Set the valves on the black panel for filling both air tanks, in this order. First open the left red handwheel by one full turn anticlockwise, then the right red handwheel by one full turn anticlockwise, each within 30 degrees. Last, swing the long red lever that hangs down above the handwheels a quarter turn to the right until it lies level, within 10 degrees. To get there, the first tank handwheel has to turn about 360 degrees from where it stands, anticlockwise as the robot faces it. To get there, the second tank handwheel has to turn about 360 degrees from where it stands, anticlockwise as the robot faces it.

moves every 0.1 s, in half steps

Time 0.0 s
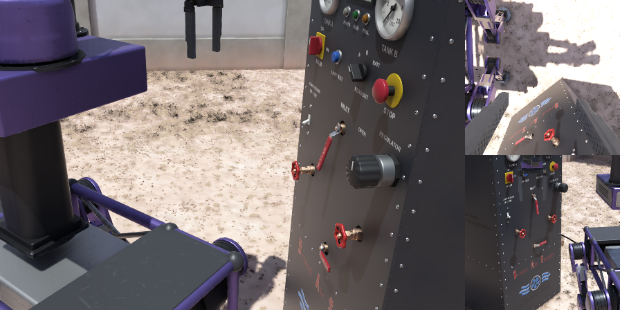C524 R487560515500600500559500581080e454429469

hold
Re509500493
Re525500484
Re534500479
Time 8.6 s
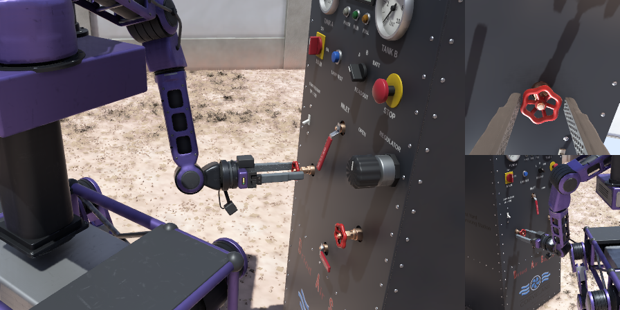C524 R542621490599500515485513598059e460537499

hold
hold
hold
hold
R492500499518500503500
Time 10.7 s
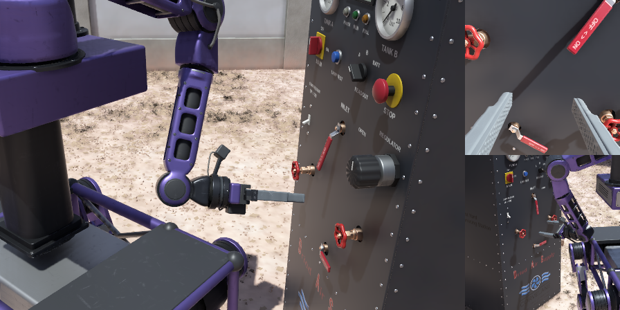C524 R536621456598517514519463409072e484531486

R506500452601518526500e523490484
R508500453601520524500e521496481
R509500451604522522500e518502481
R508498453604524520500e513506484
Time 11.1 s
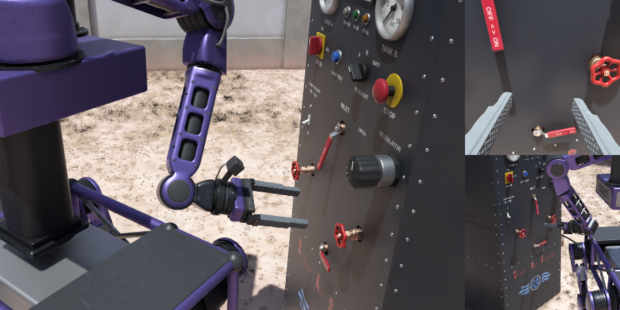C524 R538620446596523514504539408072e488530482

R508498453602524518500e511510484
R510500453603524516500e512514480
R511498451603526514500e512514478
R510498453603526514500e512516478
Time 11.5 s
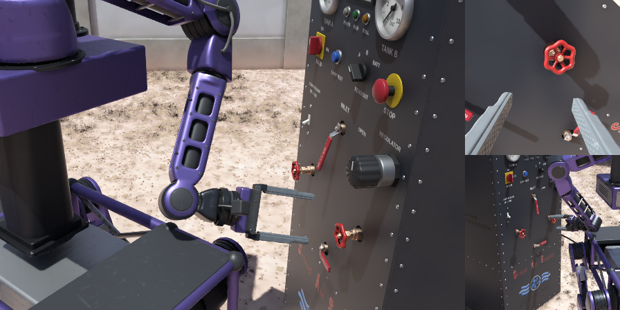C524 R540620436596523513483591462072e491532478

R510498455601524513500e512516476
R510498455597522515500e529504460
R511496459589520513500
R509498469567516510500
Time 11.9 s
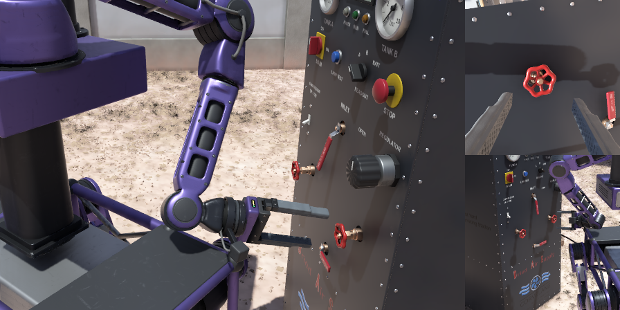C524 R542620428596523512474594524072e497533469

R506498479548510506500
R504498489526504502500
R503500496
hold
hold
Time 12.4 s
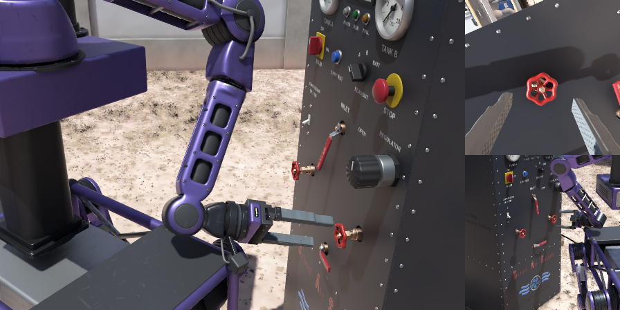C524 R543619425596523513474585546072e501532463

R508502501500500500492
R516504501
R526506502
R534508502
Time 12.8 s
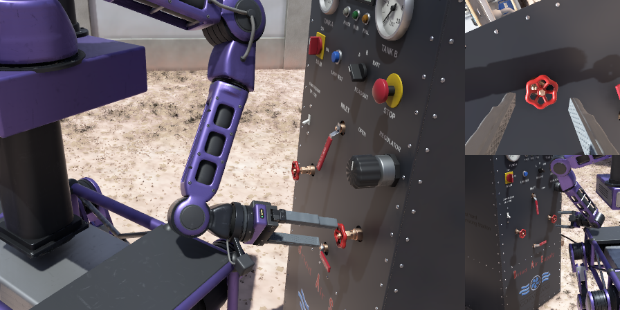C524 R546620425597523513474585546064e502532462

R538508503
R536508504500502502500
R530506503
R520504501500500500460
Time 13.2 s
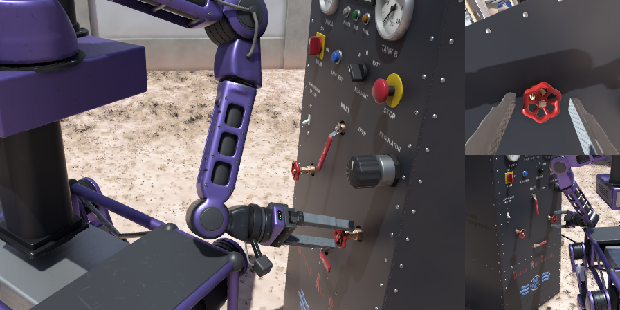C524 R553622426596523512474585546064e503531461

R510502502500500500460
R502502500500500502460
R500500500500500500460
R500500500496498499490
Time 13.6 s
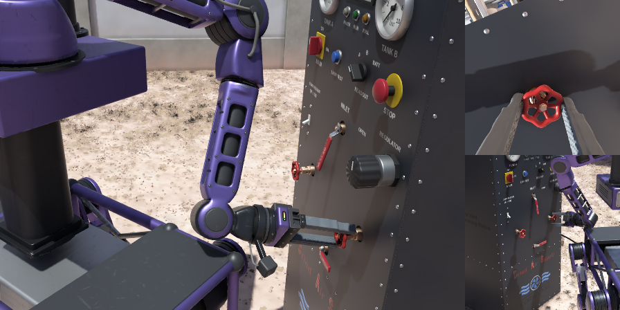C524 R554622426596523512474585546046e503531461

R500500500476494498490
R500502500450488493490e471520538
R500502500425482489500
R500502500409480488500
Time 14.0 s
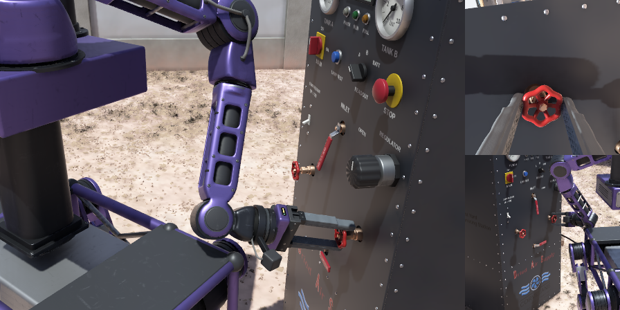C524 R555622426596523513475596514046e498534467

R500502500401478487500
R500502500399476487500
R500500502399476485500e432548543
R500500502399474485500
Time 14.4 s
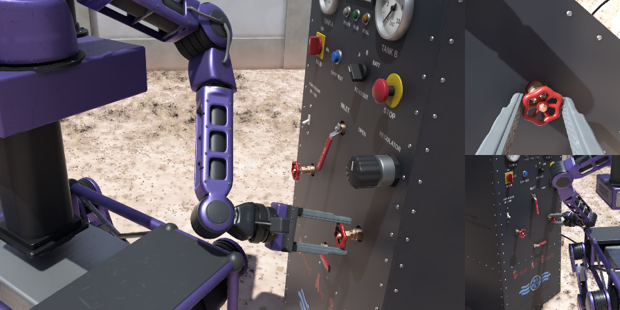C524 R555622426596524511486581444046e485542478

R500500502399472485500e456534519
R500500502399474485500e483516505
R500498502399474485500e496508497
R500498502401472487500e499504496
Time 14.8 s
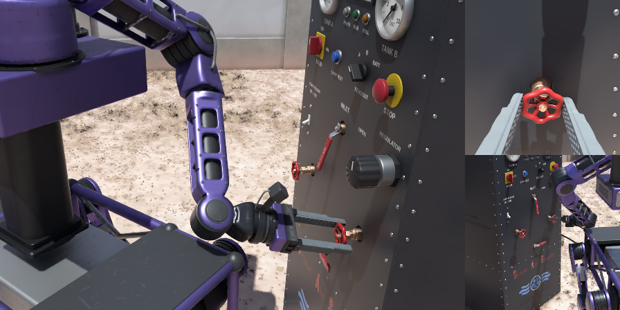C524 R555622425597524511505523403046e480545481

R500498502399472487500e496506499
R502500502399474485500e496504501
R500500502399474487500e500502498
R500500502400474489500e502498498
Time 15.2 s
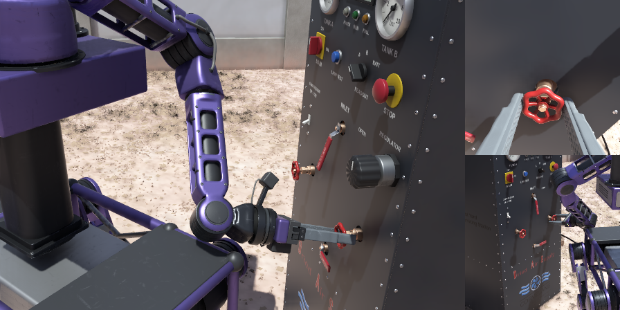C524 R555622425597523511521451415046e480546480

R500500502406476490500e493504503
R501500504418478492500e496504501
R499500504438484493500e498502502
R500500502460488497500e502498500
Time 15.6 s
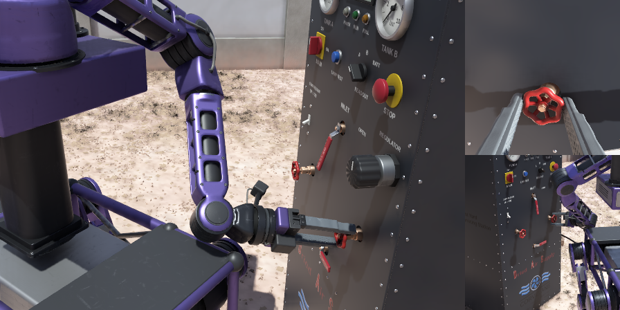C524 R555622425597522512525414455046e480546480

R500500502478494500500
hold
hold
R500500502500498502513
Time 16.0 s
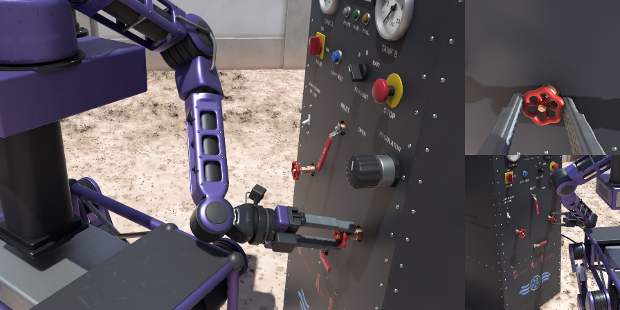C524 R555622425597523512525409468046e480546480

hold
hold
hold
R500500500502502500500
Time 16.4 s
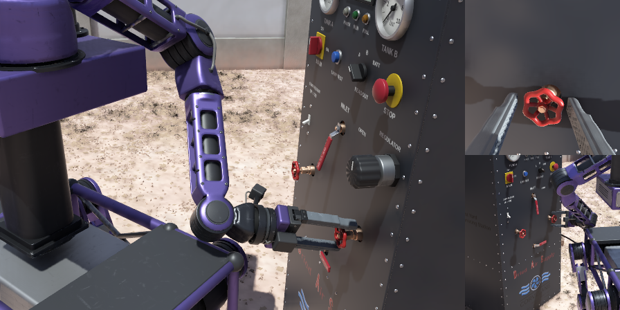C524 R555622426596523513526409468059e480546480

R500500500518504503500
R500502498537508506500
R500502498563516509500
R500500498585520513500
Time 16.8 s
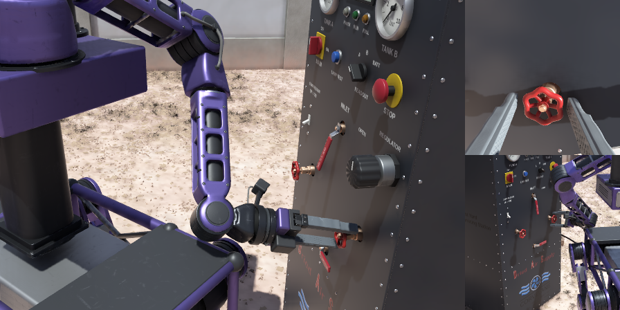C524 R555622426596523512526422443059e485543478

R500498498595522512500
R500500500593520512500
R500500500575516511500
R500500500552512507460
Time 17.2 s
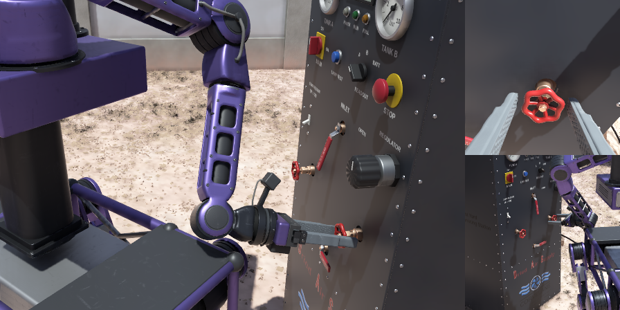C524 R555622426596523512518476405059e496535469

R500500500526506504460
R500500500508500501460
R500498500502498500460
R500500500496498499490
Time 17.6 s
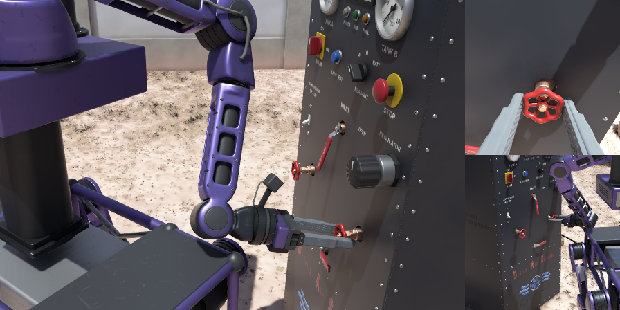C524 R555622426596523512516488402045e498534467

R500500500472494497490
R500500500444486492490
R500500500417480490500
R498500500398474489500
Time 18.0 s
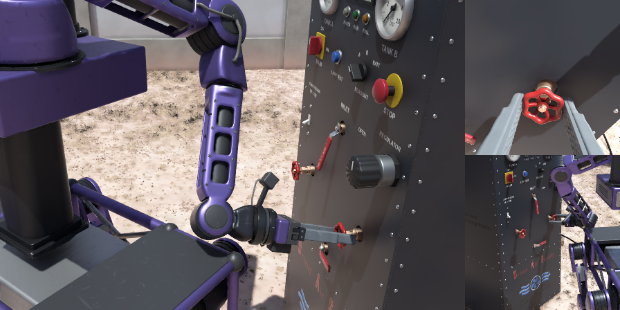C524 R555622426597523511521453414046e492538473

R498500500393472487500
R498500500391472487500
R498500500389474487500e455528523
R500500500389474487500e484508509
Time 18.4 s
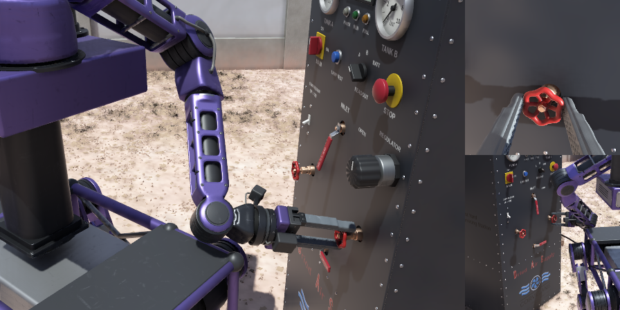C524 R555622426597522513525405479046e479547480

R500500498391476487500e495500503
R500500498389476485500e504496499
R500498498389474483500e509496495
R500498500392472481500e499506496
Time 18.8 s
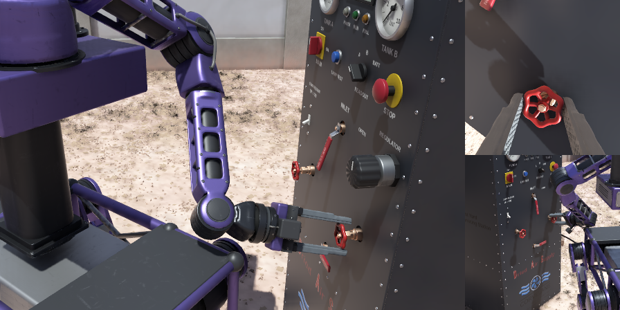C524 R555622425596525511514419558046e480545481

R498498500398472482500e492510499
R500498500405474484500e499506496
R500500500421478488500e501506496
R500500500437484491500e502500498
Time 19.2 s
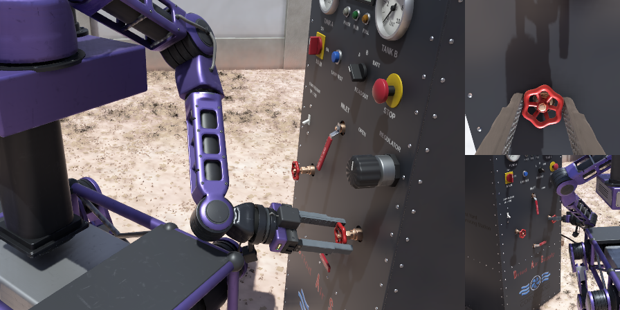C524 R555622425596523512495473596047e480546480

R500500500452488494500
R498500500468490497500e491508503
R498500500480494499500
R498500500488496498526e507496495
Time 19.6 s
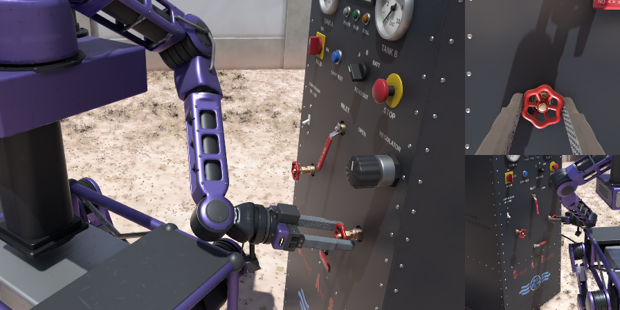C524 R555622425597523512488498599046e479547481

hold
hold
hold
hold
hold
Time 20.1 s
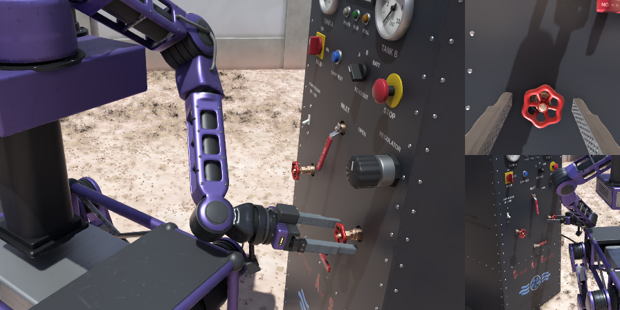C524 R555622425596523512487501599072e480546480

R492498499515504505500
R482494499535508508500
R469484501557514510500
R462476506576518509500
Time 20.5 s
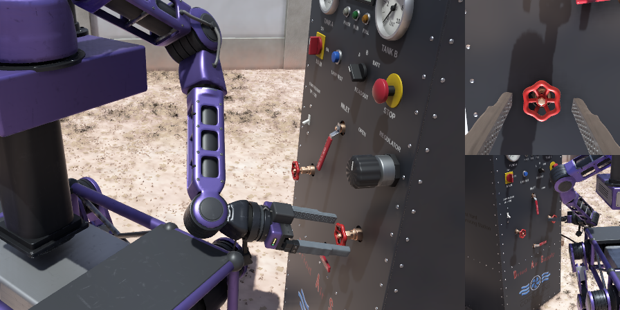C524 R552621425596524512492483598072e483542480

R463470514587522513500e551438487
R467466525592526518500e558418484
R472464534594528520500e529422507
R477464539596530523464e498430532
